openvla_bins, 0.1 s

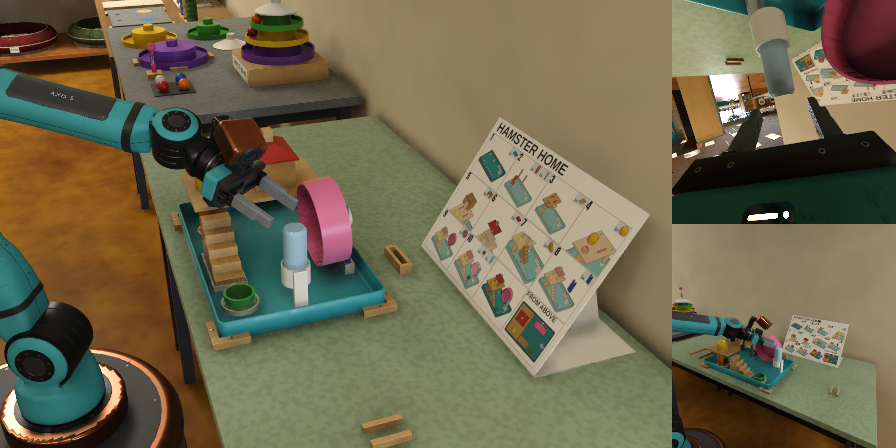R -96 -22 1160, 80 56 -21, 49 -41 77, 63. Base. Camera 739, 0 -88 -48

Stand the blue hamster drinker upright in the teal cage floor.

123 116 124 131 121 134 160 128 128 128
